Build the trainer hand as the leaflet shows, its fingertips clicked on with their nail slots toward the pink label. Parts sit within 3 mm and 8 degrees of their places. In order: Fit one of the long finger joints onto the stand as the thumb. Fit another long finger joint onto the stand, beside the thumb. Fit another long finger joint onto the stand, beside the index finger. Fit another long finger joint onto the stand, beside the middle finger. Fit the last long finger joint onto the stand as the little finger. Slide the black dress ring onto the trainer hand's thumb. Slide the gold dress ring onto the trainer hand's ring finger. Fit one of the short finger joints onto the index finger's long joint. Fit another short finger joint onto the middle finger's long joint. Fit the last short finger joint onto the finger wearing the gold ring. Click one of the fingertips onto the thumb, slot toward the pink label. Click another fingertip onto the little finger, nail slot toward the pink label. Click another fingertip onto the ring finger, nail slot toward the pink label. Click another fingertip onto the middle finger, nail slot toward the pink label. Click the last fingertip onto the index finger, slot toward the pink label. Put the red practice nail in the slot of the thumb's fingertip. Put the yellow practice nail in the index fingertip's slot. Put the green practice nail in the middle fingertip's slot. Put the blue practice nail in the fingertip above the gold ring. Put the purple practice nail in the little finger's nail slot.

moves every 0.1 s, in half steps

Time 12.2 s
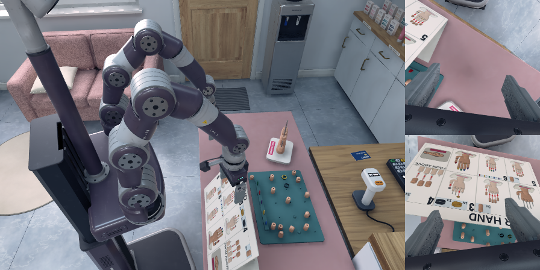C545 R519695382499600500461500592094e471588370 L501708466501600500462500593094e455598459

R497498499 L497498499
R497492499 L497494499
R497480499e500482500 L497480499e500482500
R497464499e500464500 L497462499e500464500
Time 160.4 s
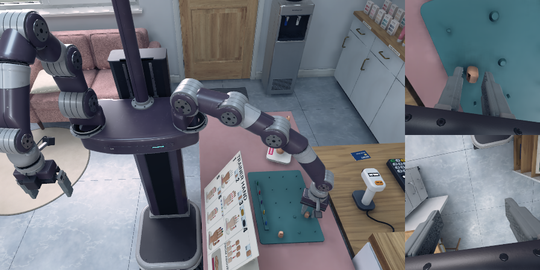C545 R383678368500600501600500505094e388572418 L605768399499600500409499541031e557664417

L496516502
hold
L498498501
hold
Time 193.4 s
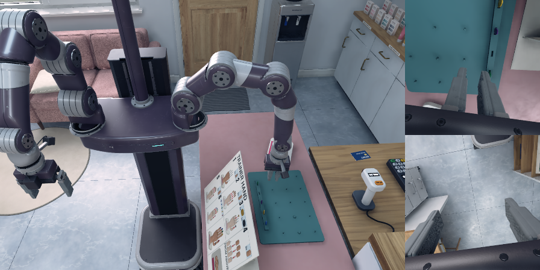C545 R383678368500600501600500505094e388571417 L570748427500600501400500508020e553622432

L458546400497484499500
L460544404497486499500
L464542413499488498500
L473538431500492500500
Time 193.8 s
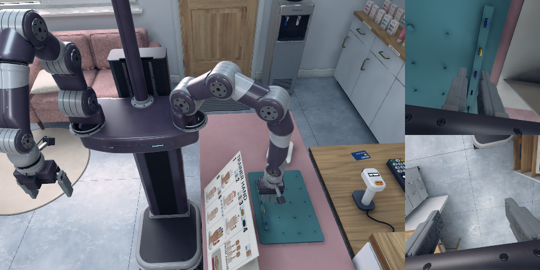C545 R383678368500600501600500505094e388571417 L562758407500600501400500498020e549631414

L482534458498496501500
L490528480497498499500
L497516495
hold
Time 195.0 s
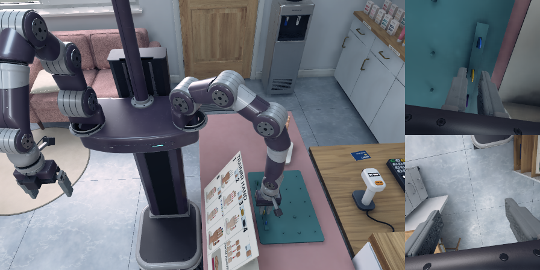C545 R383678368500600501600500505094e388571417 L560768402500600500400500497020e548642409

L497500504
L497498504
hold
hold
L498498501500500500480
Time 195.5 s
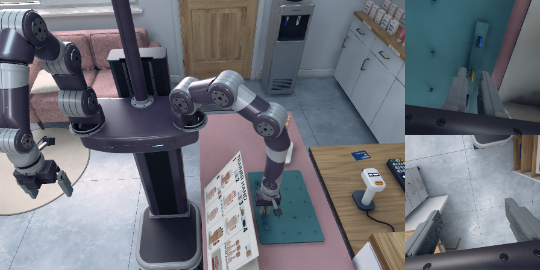C545 R383678368500600501600500505094e388571417 L560769403500600500400500497020e548643409

hold
hold
hold
L498498501
hold
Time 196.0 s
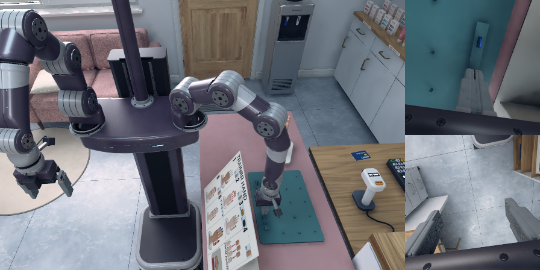C545 R383678368500600501600500505094e388571417 L560769402500600500400500497001e548643409

hold
hold
hold
L497498504
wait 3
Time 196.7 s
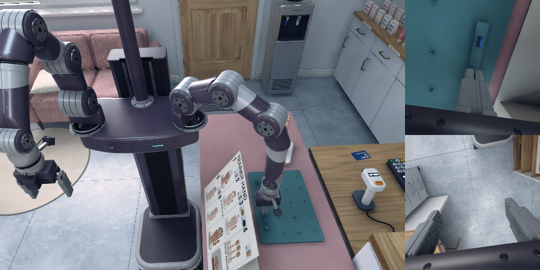C545 R383678368500600501600500505094e388571417 L560769403500600500400500497001e548643409

L498476501
L498454505
L506442522
L514434542500502500500
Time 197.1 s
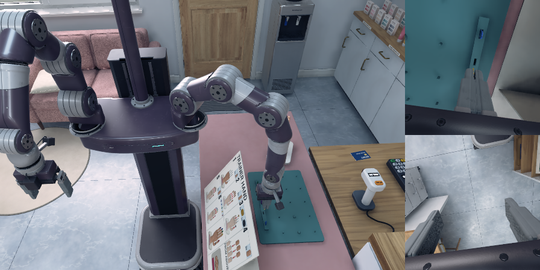C545 R383678368500600501600500505094e388571417 L561759406500600500400500497001e548635411

L522428563500506500500
L527428578500508500500
L529428582501510502500
L529428582501512502500
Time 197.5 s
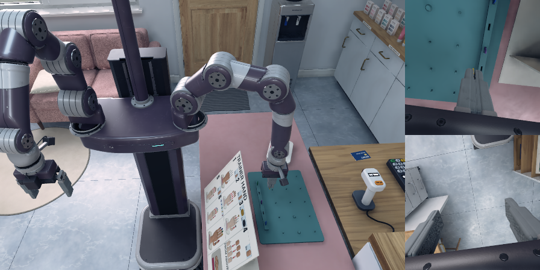C545 R383678368500600501600500505094e388571417 L567743422500600500400500504001e550620425

L529426584500512500500
L529426584500514500500
L528424586503514501500
L530426585503514501500
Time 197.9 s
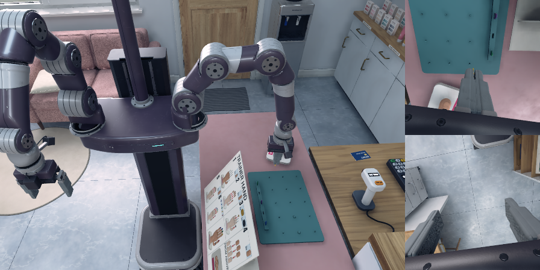C545 R383678368500600501600500505094e388571417 L574727440500600500401501514001e547606440

L529430584501514502500
L533430586501516502500
L535438590502514499500
L535446596502514499500
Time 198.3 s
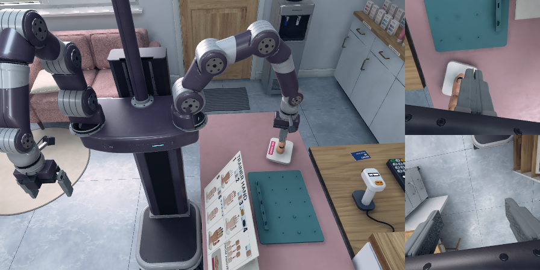C545 R383678368500600501600500505094e388571417 L581713459500600499403501525001e543598452

L535460601503514501500
L535472601503510501500
L533482591500508500500
L528490575500506500500
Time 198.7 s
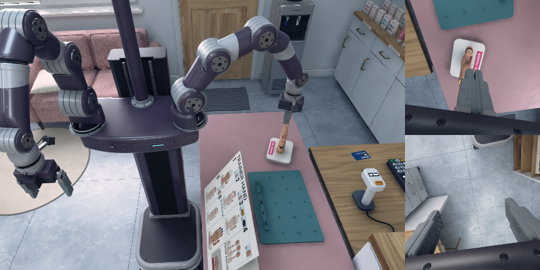C545 R383678368500600501600500505094e388571417 L589707480500600499405500532001e543599463

L521496557502504499500
L512500539
L504500518
L500498504
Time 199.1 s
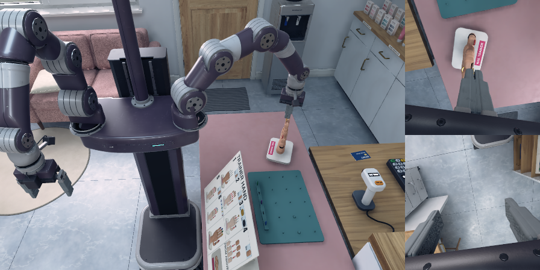C545 R383678368500600501600500505094e388571417 L591708487500600499406500534001e544603468

hold
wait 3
L499498498
L498498496
hold
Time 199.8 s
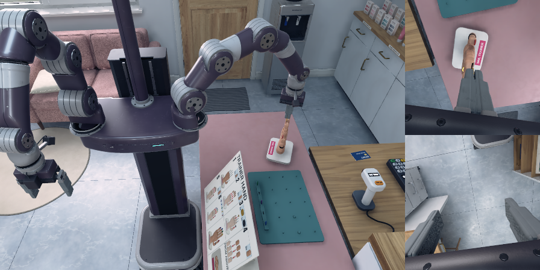C545 R383678368500600501600500505094e388571417 L592708487500600500406500534001e545603468

hold
hold
L497508499
L496518497
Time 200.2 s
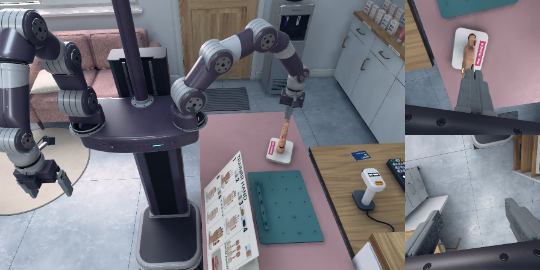C545 R383678368500600501600500505094e388571417 L591709486500600500406500534001e545603468

L496518497
L497512499
L500510500
L502508499
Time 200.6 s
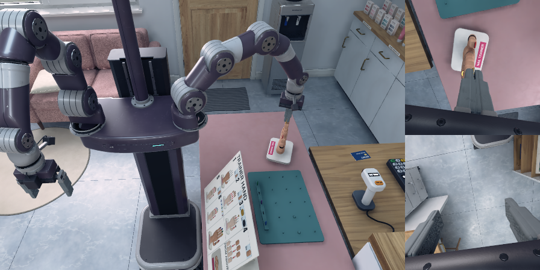C545 R383678368500600501600500505094e388571417 L592713486500600500406500534001e546605468

L500506500
L498506501
L498506501
L497504499
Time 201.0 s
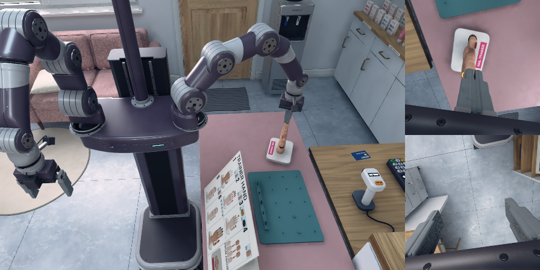C545 R383678368500600501600500505094e388571417 L592714486500600500406500534001e547607468

hold
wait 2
L498500501
L498504501500502500514
L497502499500500500513
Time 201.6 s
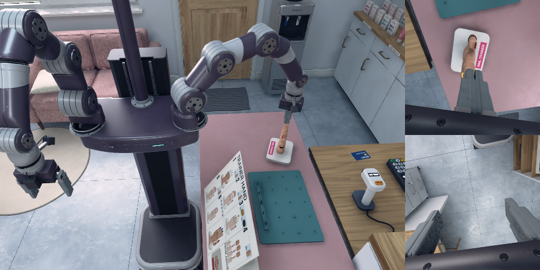C545 R383678368500600501600500505094e388571417 L592715487500600500406500534013e547608469

hold
hold
hold
hold
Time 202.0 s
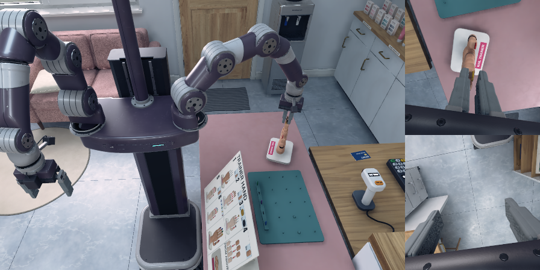C545 R383678368500600501600500505094e388571417 L592715487500600500406500534014e547608468

L499496498
L497476499
L496456495
L488456484
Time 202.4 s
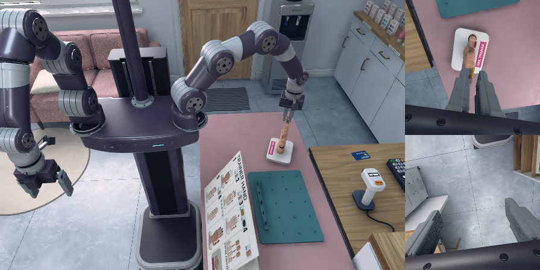C545 R383678368500600501600500505094e388571417 L592711486500600500406500534014e545604468

L476472469
L461498448500496500500
L450524429500492500503
L445552422501486502500
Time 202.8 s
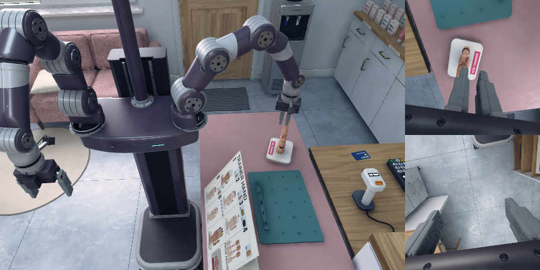C545 R383678368500600501600500505094e388571417 L584710475501600500405500531017e542599462

L444570425501482502500
L449584431500482500500
L452590437499480498503
L452592439497478499500
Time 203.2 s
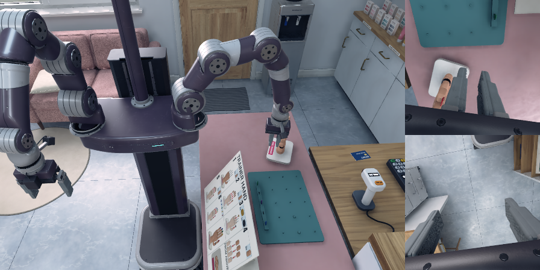C545 R383678368500600501600500505094e388571417 L573729460500600501401500517020e547607455

L454594438498478501500
L454594438500480500500
L455592440499484498500
L461584448501488497500
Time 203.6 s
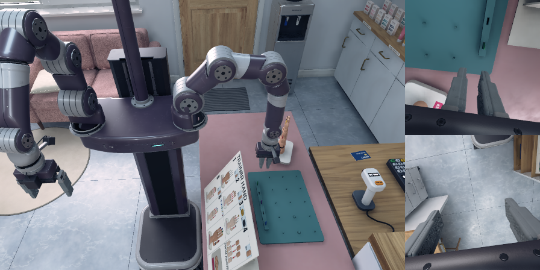C545 R383678368500600501600500505094e388571417 L565747448499600500400499503020e553624446

L468572458501490497500
L481554474e506554475
L490538489499498498500e506538490
L496518497
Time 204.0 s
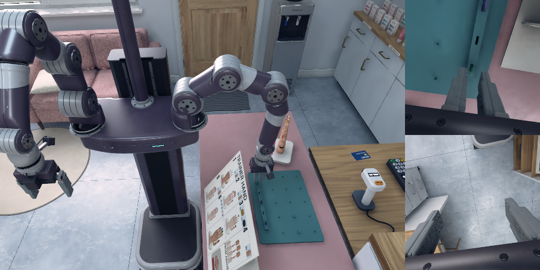C545 R383678368500600501600500505094e388571417 L559763439500600501400500497020e555636440

hold
hold
hold
L498500501
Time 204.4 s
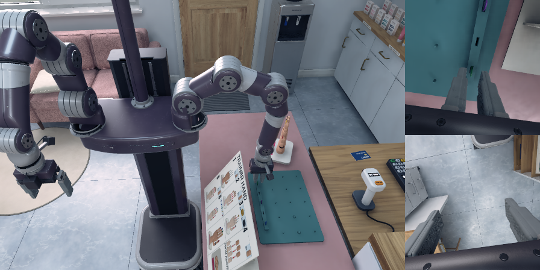C545 R383678368500600501600500505094e388572418 L559763439500600500400500497020e555636440

hold
L499504503
L500512509
L500520509
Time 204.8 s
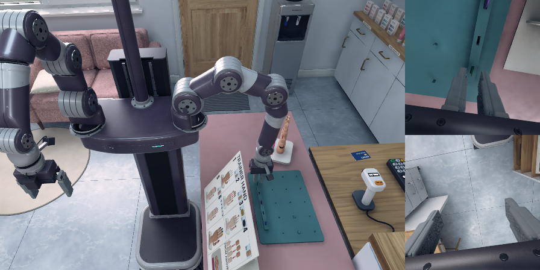C545 R383678368500600501600500505094e388572418 L559766441500600500400500497020e555638440

L498524505
L499518503
L498506501
hold
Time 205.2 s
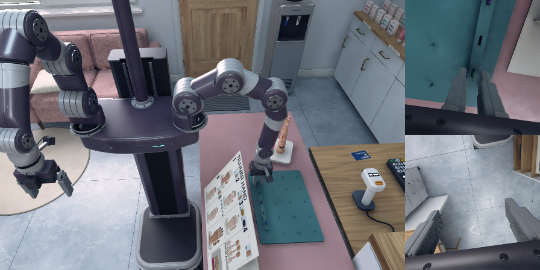C545 R383678368500600501600500505094e388572418 L559769441500600500400500497020e556642441

L497498499500500500480
hold
L498498501
hold
hold
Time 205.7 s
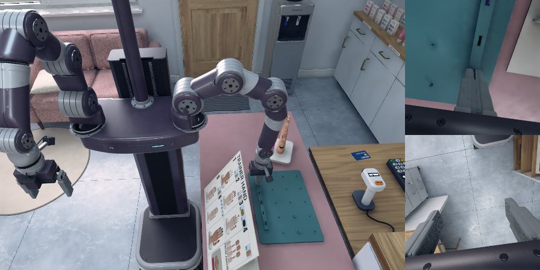C545 R383678368500600501600500505094e388572418 L559769441500600500400500497001e556642441

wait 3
L498498501
hold
hold
L499474503
L500448504
L508422516500502500500
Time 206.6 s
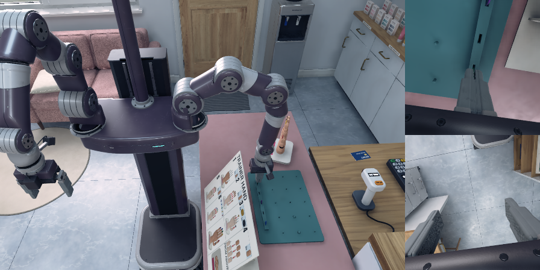C545 R383678368500600501600500505094e388572418 L559764441500600500400500497001e555636442

Re500502500 L516402528500504500500e495406527
Re501502502 L525392537500508500500e496396533
L529390542500512500500
L529388546499516503500
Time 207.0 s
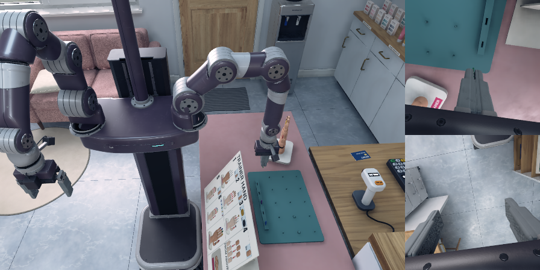C545 R383678368500600501600500505094e388572418 L564741449501600500400501503001e553615448

L529390546499518503500
L531392550501518502500
L536396556501518502500
L547408569501520502500
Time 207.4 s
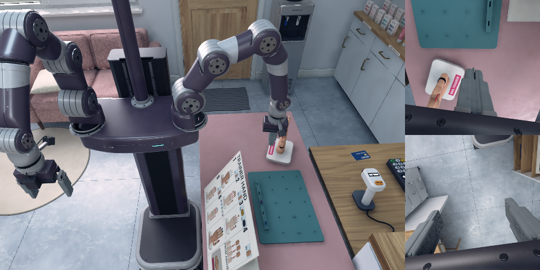C545 R383678368500600501600500505094e388572418 L572718460500600500401500516001e543597455

L554426580500518500500
L562450590500516500500
L565468597501516502500
L559486589503514501500
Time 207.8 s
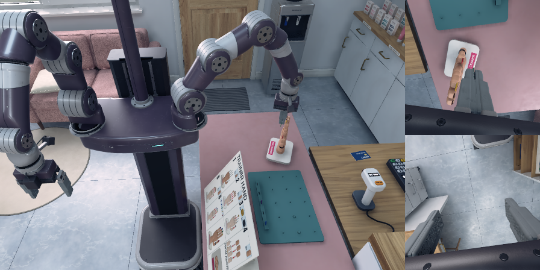C545 R383678368500600501600500505094e388572418 L585706479500600499404500529001e542596464

L550496576502510499500
L536500556
L523500538502502499500
L511498517
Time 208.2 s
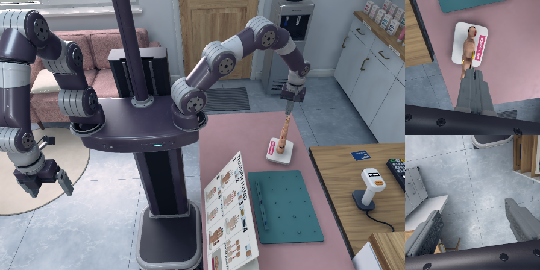C545 R383678368500600501600500505094e388572418 L593706492499600500406499533001e545603471

hold
hold
hold
hold
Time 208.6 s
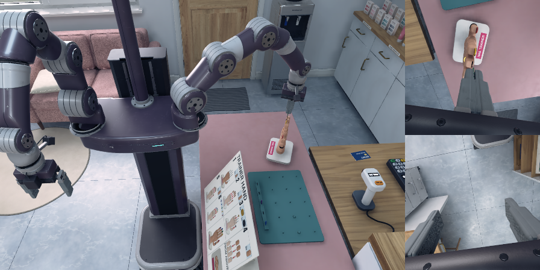C545 R383678368500600501600500505094e388572418 L594706493500600500406500534001e546603471

hold
L497502499
L496508497499502498500
L496514497
L497518499
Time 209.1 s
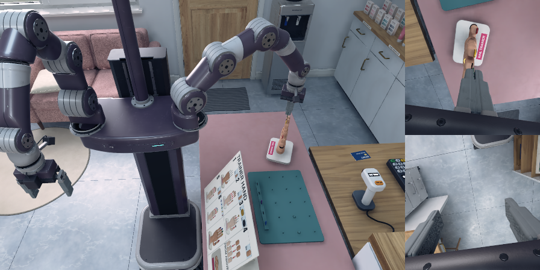C545 R383678368500600501600500505094e388572418 L594707493500600500406500534001e546604471

L497516499
L499512498
L500510500
L502508499
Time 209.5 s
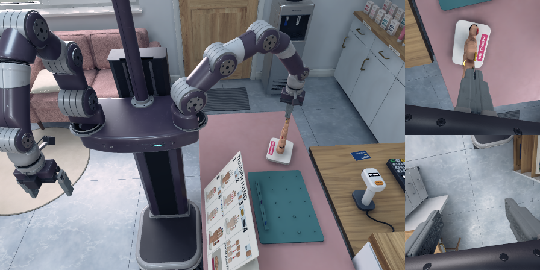C545 R383678368500600501600500505094e388572418 L594711493500600500406500534001e547606472

L500506500
L498506501
L498506501
L497506499
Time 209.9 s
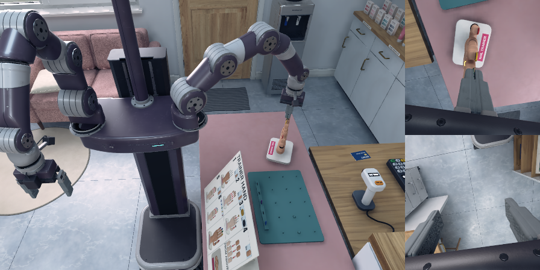C545 R383678368500600501600500505094e388572418 L594712493500600500406500534001e548608472

hold
hold
hold
L497496499
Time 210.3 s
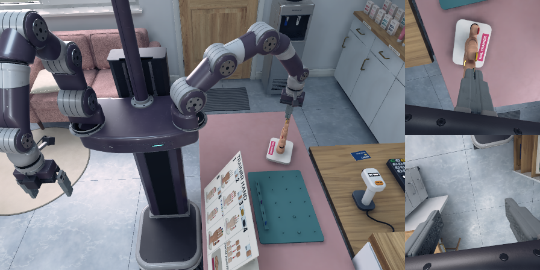C545 R383678368500600501600500505094e388572418 L594712493501600500406501534001e548608472

L496488497
L496486497
L495492494
hold
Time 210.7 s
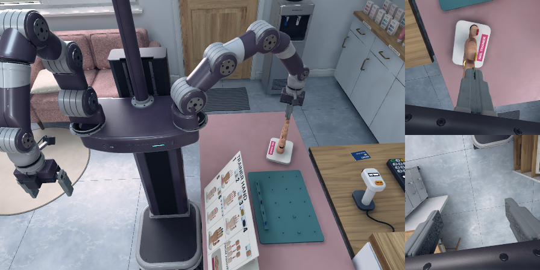C545 R383678368500600501600500505094e388572418 L594711492500600500406500534001e547606471

hold
L500502500
L500506500
L500506500
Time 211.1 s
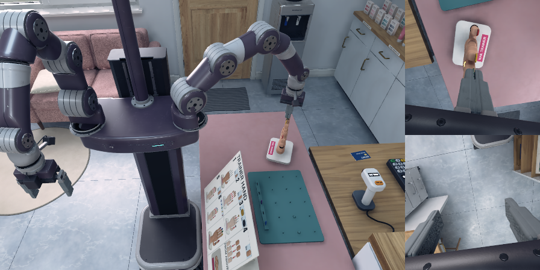C545 R383678368500600501600500505094e388572418 L594712492500600500406500534001e547607471

L498506501
L498506501
L497506499
hold
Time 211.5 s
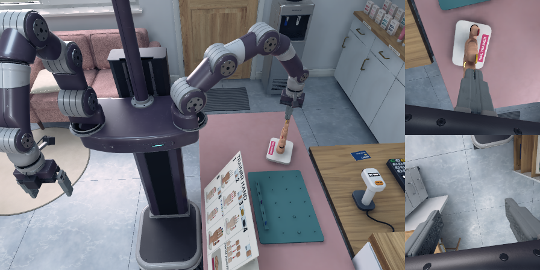C545 R383678368500600501600500505094e388572418 L594714492500600500406500534001e548608472

hold
hold
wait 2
L496498497
hold
